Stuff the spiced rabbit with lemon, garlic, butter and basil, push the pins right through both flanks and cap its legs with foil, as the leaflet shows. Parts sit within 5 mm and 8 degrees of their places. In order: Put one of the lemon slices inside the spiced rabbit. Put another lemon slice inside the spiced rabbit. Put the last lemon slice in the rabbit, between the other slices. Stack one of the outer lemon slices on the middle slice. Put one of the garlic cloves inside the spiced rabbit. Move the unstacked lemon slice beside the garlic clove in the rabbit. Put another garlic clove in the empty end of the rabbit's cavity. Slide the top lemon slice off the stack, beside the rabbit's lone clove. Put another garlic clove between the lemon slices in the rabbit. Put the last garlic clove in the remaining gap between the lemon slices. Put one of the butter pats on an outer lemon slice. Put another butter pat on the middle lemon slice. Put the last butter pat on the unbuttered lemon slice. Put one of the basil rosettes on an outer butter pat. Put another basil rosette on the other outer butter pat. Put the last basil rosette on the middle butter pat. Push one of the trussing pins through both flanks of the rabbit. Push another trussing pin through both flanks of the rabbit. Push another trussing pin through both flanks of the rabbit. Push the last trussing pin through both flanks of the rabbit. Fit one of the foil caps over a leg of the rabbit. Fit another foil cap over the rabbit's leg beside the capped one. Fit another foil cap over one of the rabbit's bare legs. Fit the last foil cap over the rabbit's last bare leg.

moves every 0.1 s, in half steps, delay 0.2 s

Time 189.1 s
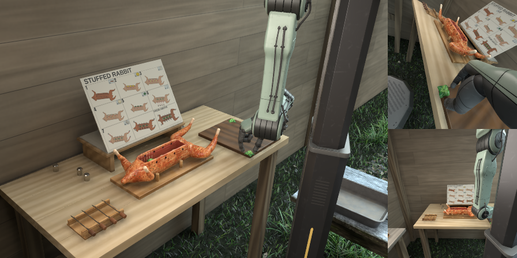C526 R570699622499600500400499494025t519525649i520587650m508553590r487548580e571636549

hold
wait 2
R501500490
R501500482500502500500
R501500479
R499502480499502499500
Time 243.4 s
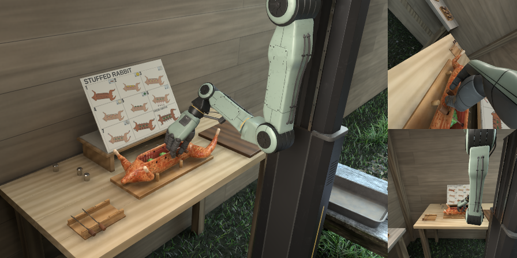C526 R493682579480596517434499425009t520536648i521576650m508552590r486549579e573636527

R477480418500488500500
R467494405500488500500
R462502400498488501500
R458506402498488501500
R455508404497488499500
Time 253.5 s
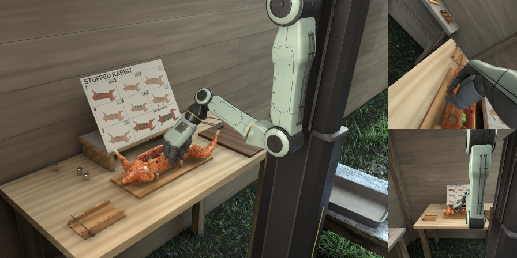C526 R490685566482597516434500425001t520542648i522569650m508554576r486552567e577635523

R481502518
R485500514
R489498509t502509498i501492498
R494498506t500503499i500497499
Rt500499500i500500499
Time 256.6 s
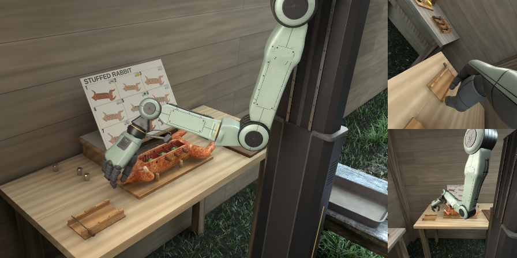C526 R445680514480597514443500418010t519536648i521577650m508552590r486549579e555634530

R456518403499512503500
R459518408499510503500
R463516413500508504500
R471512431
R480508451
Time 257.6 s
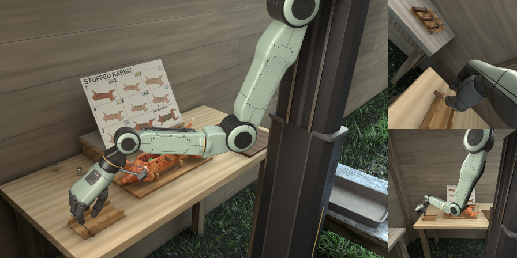C526 R431686482480597517435500424010t519536648i521577650m508552590r486549579e542631521

R508546490500504500500
R509554492
R504548495
R502536499
R500522500
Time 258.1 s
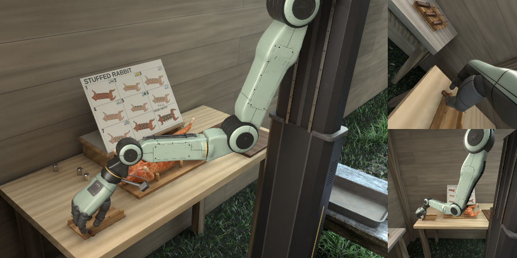C526 R433697480481597517433500426010t519536648i521577650m508552590r486549579e542631520

R500510500
hold
hold
Rt500501500i500498500
Rt500504500i500495500
hold
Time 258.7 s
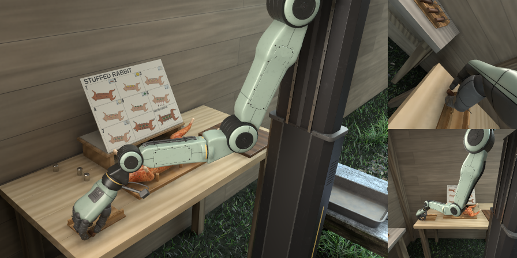C526 R433700480480597517433500426010t519536648i521577650m508552590r486549579e542631520

Rt500504500i500495500
Rt500503500i501495500
Rt500499500i501495500
R500500500i501494500
Rt500504499i500496499m500500499
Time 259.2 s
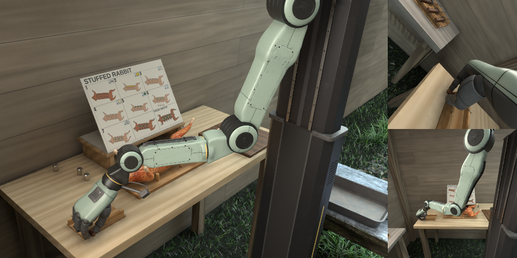C526 R433700480480597517433500426003t519539649i522570651m508552590r486549579e542631520

Rt501511497i501493497m500500497r500500497
Rt502516496i502490496m500499496
Rt502514496m500500496r500500496
Ri502488496m500500496r500500497
Rm500500496r500500497
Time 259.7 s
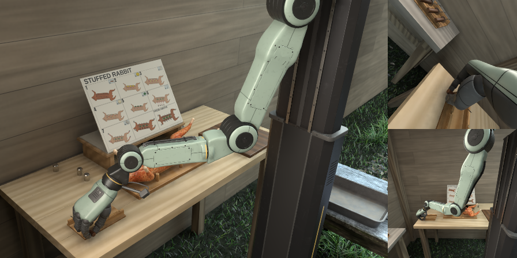C526 R433700480480597517433500426000t520541648i522569650m508552586r486549576e542631520

Rt501512497m500500496r500500497
Rm500500496r500501497
hold
R500492500m500500496r500501497
R501482502
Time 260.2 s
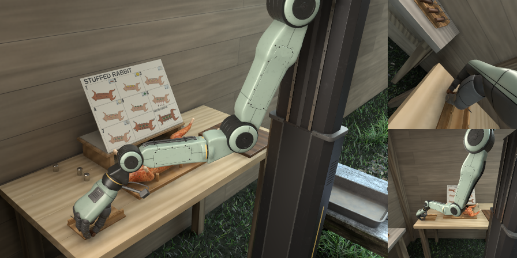C526 R433700480480597517433500426000t520541648i522568650m508552580r486549572e542631520

R506466506m500501497r500501497
R514454515500502500500
R532446535500508500500
R550444554500512500500m500501499r500501499
R562448566500514500500
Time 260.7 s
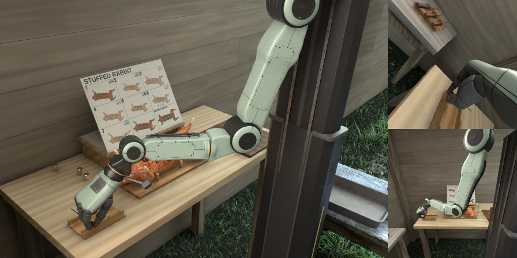C526 R436690484481597517431499427001t519541648i522568650m508553576r486551568e548633522

R565454571501516497500
R566458572501514497500
R565458575502510499500
R565460578502506499500
R566462577
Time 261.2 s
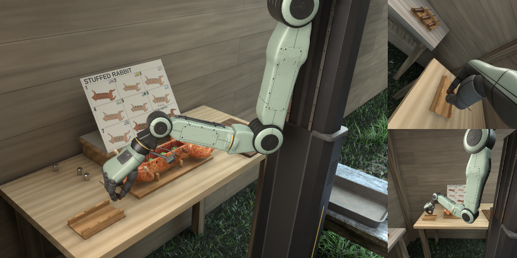C526 R454676504482597519423498436001t519541648i522568650m508554575r486551567e568636528

R571468577502498499500
R573474576503492498500
R577488571502486496500t503512497
R581500566501484497500
R580516560502482499500
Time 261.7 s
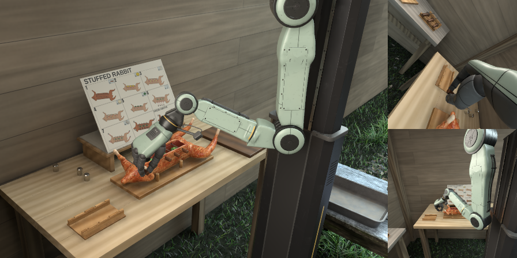C526 R474668524481597518427499432001t519541648i522568650m508554575r486552567e586635527

R578530554502482499500
R572546551501488497500
R562560547502494496500
R548560539
R533548529502502499500
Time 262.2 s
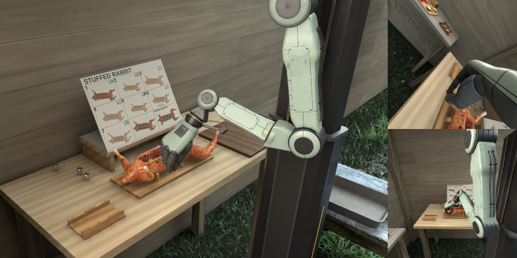C526 R494677539479597515436498423001t520541649i522569650m508554575r486552567e596632515

R517530518
hold
R501504502
hold
R500500500
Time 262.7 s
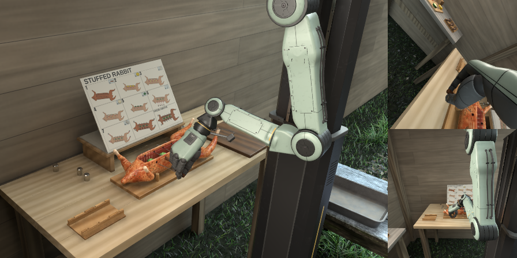C526 R499684543479596516435499424001t520541649i522568650m508554575r486552567e597631511

R495500503502502499500
R491500508502504499500
R486500511501502502500
R484500512
R491500508
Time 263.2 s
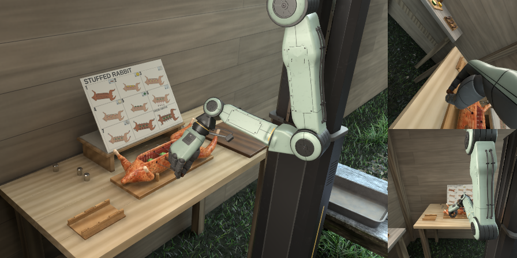C526 R497685545480596518434500425001t520541649i522568650m508554575r486552567e596631512

hold
R500500500
hold
hold
R489500509
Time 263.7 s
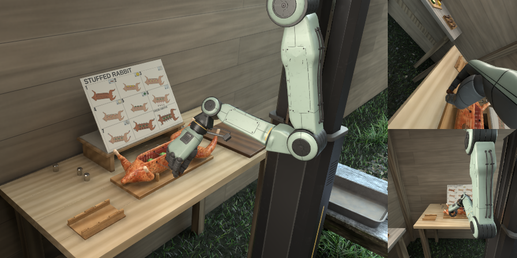C526 R496685546479596518434500425001t520541649i522568650m508554575r486552567e594632513

R476500521
R464500530
R460500535
R466500529
R476498521
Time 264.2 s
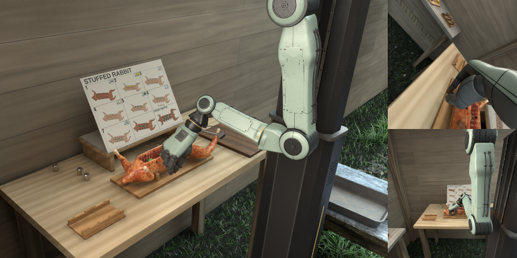C526 R489685552479596517434500425001t520541649i522568650m508554575r486552567e586634518

R481498516
R483500515
R489500509
R496500505
hold
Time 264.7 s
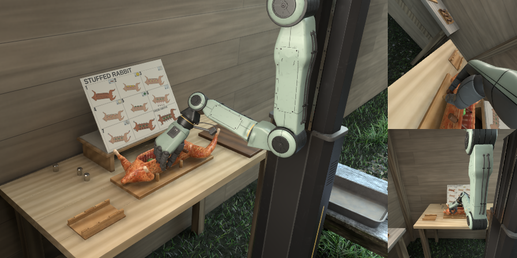C526 R483685556479596517434500425001t520541649i522568650m508554575r486552567e581635522

hold
R489500509
R478500518
R476500521
R480500517
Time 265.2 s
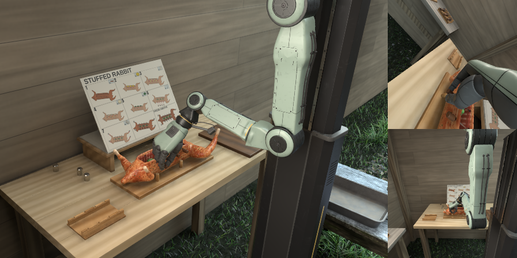C526 R481685558479596518434500425001t520541649i522568650m508554575r486552567e578635524

R487500513
R489500509t502509497i501491497
Rt500503499i500497499
Rt499500500i500501500
Rt499500500
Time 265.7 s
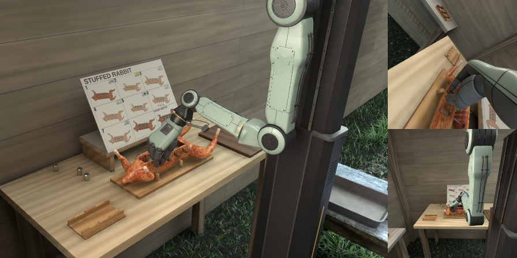C526 R477685561479596517434500425002t521540649i522569650m508554575r486552567e574636527

Rt500499500i500501500
R498500501i500501500
Rt500497500i500503500
Rt499494500i499507500m500498503r500499503
Rt498493500i499505500m500499505r500499506
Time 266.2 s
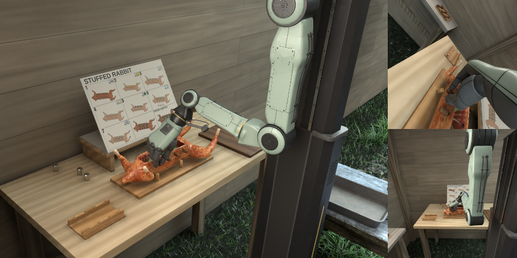C526 R477685562479596518434500425005t521539649i522571651m508554575r486552567e574636527

Rm500499510r500499506
Rr500499507
R501500502t498497500m500500504r500499506
Rm499500503r500498505
Rt497498500r500499503
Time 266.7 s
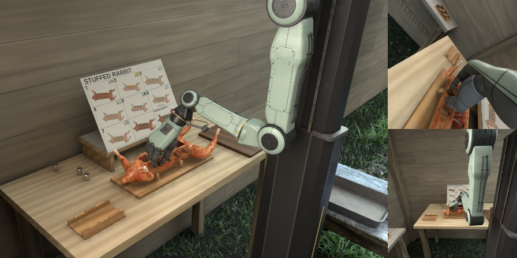C526 R477685562479596518434500425012t520534648i521577651m508552585r486549577e574636527

Rm500500503
R500498500t497499500m500500503
R500482500
R498464497500502500500t497497500i499503499
R482456490499504498500t500495500i499506499
R462458483499508498500t502496501i499506500
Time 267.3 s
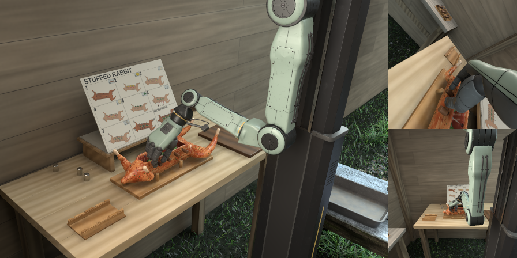C526 R477682562479596518434500425013t518533648i521577651m508552590r486548580e574636527

R434472479500510500500t502499500
R411488476498510501500
R401498475498510501500
R400504476500510500500
R401508477501512502500
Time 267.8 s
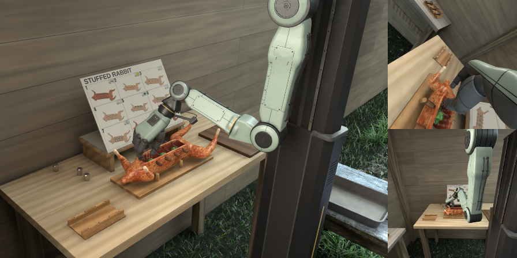C526 R461675556482597519428500431019t519529648i520583650m508552590r486548580e563635533

R402512479499514503500
R402518488499516503500
R403524497499516503500
R405530512499518503500
R409534526499520503500
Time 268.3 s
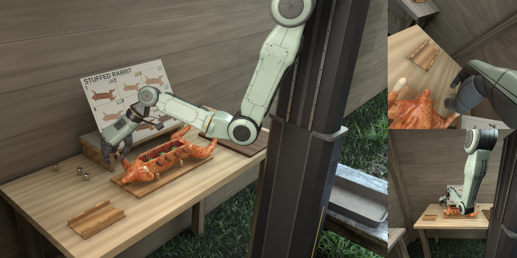C526 R433678551485597521419500441019t519530648i520583650m508552590r486548580e543631537

R420534538499518503500
R431532541501516502500
R446528539501512502500
R464520530499508503500
R483510519
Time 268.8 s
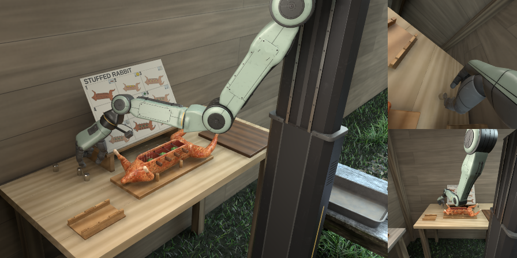C526 R411687559489597523411501455019t519530648i520583650m508552590r486548580e523623542

hold
hold
hold
R503524494
R505546488
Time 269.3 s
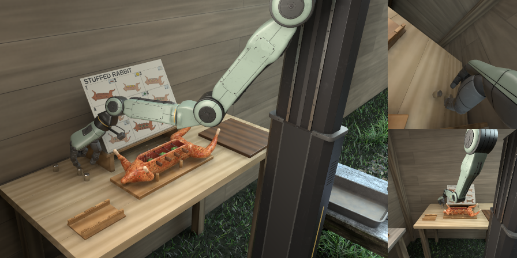C526 R408689563489597523410499457019t519530648i520583650m508552590r486548580e521621543

R504554491
R501548495
R502536496
R502522499501500502500
R500510500
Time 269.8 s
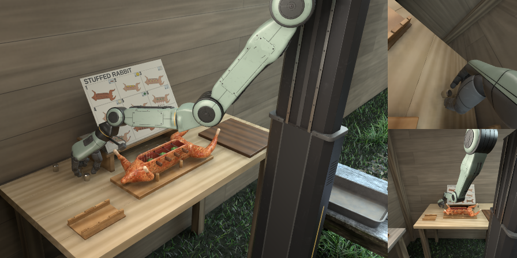C526 R408701560489597523410500457019t519530648i520583650m508552590r486548580e520620543

hold
hold
Rt500502500i500497500
Rt500505500i500494500
hold
Rt500504500i501494500
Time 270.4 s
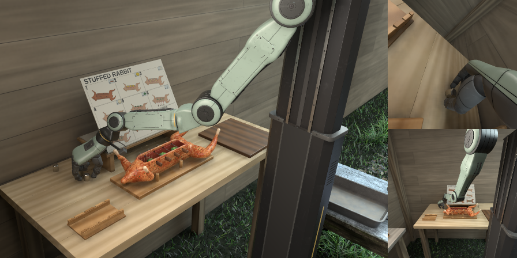C526 R408703560488597523410499457017t519530648i520581650m508552590r486548580e519620543

Rt500503500i501494500
Rt500503500i501494500
Rt500499500i500497499
Rt500503499i500495498m500500498r500500498
Rm500500496r500500496
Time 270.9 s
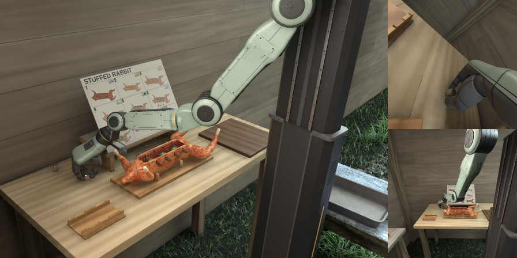C526 R408703560488597523410499457010t519535649i521575651m508552590r486548580e520620543

Rt501506499
Rm500500496r500500497
Rm500500497r500501497
Rt501504499m500500497
hold
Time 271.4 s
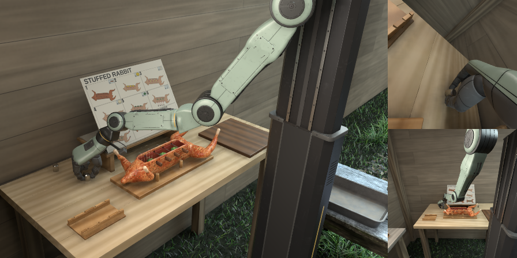C526 R408703560488597523410499457009t519535648i521573650m508552585r486549575e520620543

R500494500
R502484499
R505470497503500498500
R512460493509500495500
R529456483511498491500
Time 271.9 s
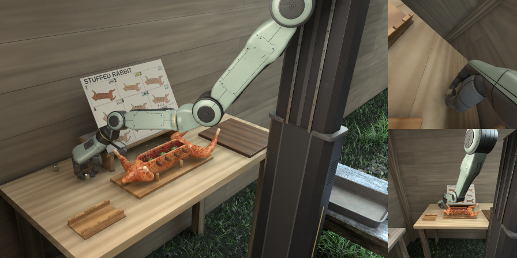C526 R409700560488597523410500457009t519535648i521574650m508552583r486549573e521622542

R546454473513498490500
R561456466514498489500
R573456462514498489500
R578458459516498488500
R580460458516498488500
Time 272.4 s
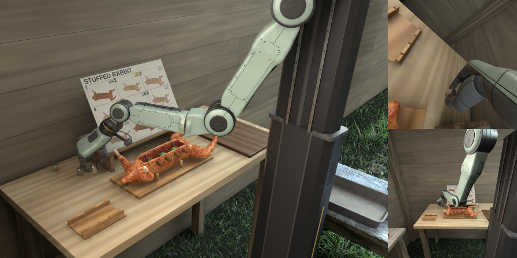C526 R421688554495594534411511456009t519535648i521574650m508552583r486549573e535629535

R580462458516498488500
R581462457515498486500
R581464457515500486500
R581464457516500488500
R579468456516498488500
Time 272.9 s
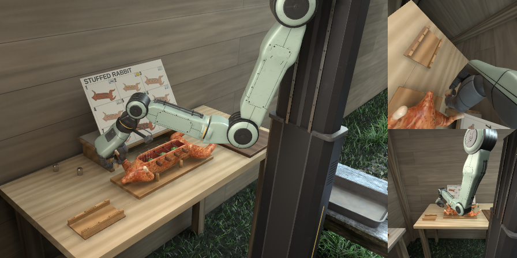C526 R443676543502588548414526457009t519535648i521574650m508552583r486549573e551634529

R576474460517498485500
R560486472515498486500
R539500484513498487500
R519506493508500490500
R505502497
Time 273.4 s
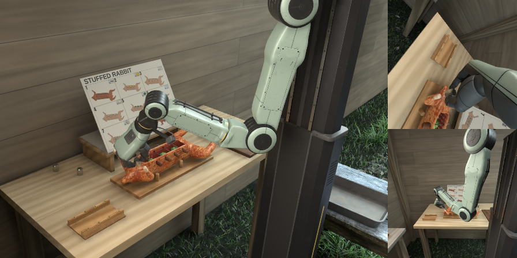C526 R463669534509579560417540460009t519535648i521574650m508552583r486549573e561635527

R500500500
hold
hold
R502506503
R504516507
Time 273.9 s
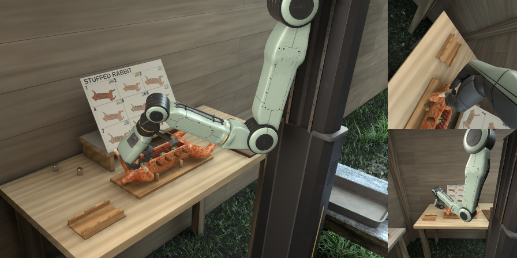C526 R464669534512577562419543462009t519535648i521574650m508552583r486549573e560635527

R506522510
R509524511
R507524508
R503522505
R502516503
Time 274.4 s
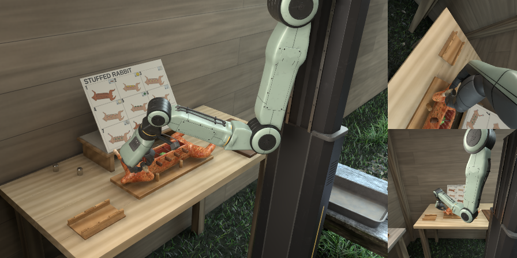C526 R466675536512577562419544462009t519535648i521574650m508552583r486549573e563635528

R502512503i500497500
R502506503t501502500i500499500
Rt500501500i500501500
Rt500499500
R500502500i500501500
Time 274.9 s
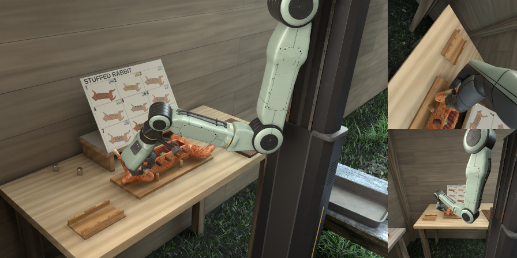C526 R466678537512577562419544462010t519534649i521574650m508552583r486549573e565635528

Rt500499500i500501500
Rt500498500i499502500
Rt500495500i499504500
Rt500496500i499505500m500500501r500500501
Rt500499500i499505500m500500503r500499503
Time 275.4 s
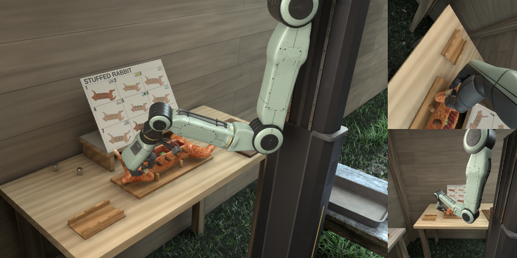C526 R466678537512577562419544462014t519531649i521576650m508552583r486549573e565636528

Rm500499504r500499505
Ri500502500m500499504
Rm500500503r500500503
Rm500501502
Rm500501502r500500501
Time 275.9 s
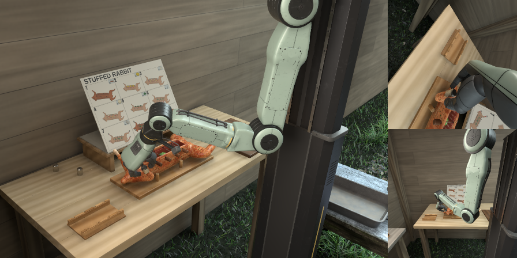C526 R466678537512577562419544462018t519530649i520582650m508552588r486549579e565636528

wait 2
R497486495
R490470487t501499500i500501500
R479458484498502504500
R466458490496504509500t500499500
R440478512492506514500
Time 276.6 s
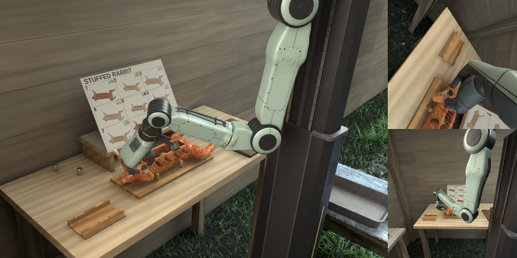C526 R464672535511578562418542462019t520530649i520583650m508552590r486548579e561635527

R416500538490508518500
R408514549490508518500
R407522550491508517500
R409526551491508517500
R411530550491506517500
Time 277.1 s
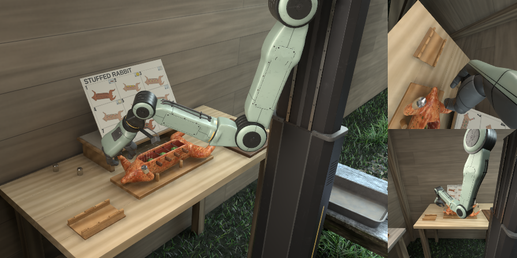C526 R442672544504584555410527465019t519529649i520583650m508552590r486548579e549633528

R412532552494506517500
R413534554494508517500
R417534556494508517500
R418534558494508517500
R422534557495506515500
